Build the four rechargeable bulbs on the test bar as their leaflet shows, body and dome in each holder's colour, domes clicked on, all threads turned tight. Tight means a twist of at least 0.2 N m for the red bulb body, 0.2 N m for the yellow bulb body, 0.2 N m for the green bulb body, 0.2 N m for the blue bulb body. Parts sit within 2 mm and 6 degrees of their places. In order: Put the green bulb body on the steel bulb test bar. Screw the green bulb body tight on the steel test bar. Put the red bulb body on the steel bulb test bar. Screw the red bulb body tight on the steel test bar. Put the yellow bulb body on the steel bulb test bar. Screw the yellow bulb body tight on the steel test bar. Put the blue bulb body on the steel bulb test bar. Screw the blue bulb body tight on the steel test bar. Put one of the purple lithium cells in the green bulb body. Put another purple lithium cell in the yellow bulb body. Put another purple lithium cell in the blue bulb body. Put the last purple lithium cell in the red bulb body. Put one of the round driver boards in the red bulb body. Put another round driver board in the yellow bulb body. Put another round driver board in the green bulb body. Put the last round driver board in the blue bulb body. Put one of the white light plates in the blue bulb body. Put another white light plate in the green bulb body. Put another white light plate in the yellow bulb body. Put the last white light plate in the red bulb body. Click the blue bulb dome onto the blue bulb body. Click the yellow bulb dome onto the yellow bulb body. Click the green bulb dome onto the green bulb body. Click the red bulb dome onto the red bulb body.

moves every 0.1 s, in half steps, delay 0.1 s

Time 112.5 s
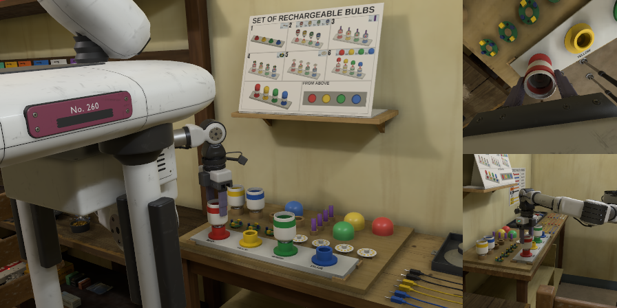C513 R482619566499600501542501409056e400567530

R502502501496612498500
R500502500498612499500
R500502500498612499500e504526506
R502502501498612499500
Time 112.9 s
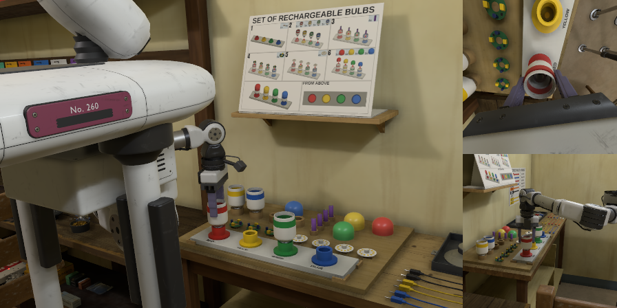C513 R482619566500600501463501407056e400571531

R502502501498610499500
R502502501498610499500
R502502501500612500500
R502502501500612500500e504494502
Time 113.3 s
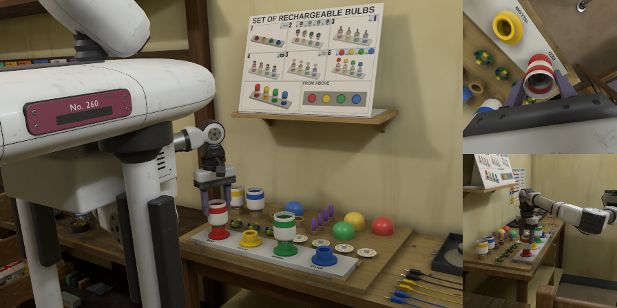C513 R482619566500600500407500463056e400575531

R502502501500612500500e499480497
R502502501500608500500
R502502501500598500500
R502502501500584500500
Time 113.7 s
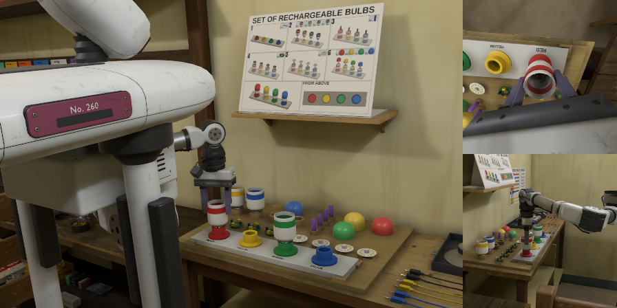C513 R482619566500600500409500541056e400573531

R500502500500562500500
R500502500498542499500
R502502501500526500500
R500502500500518500500
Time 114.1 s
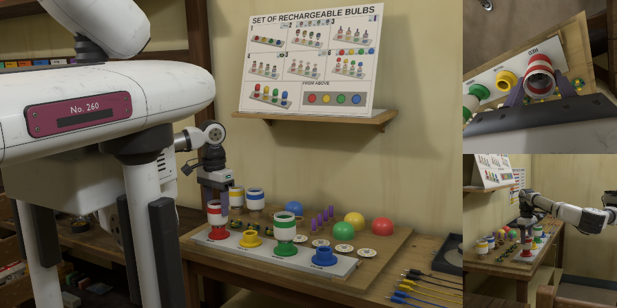C513 R482619566500600500436500577057e401574531

hold
hold
R500500500500506500511
hold
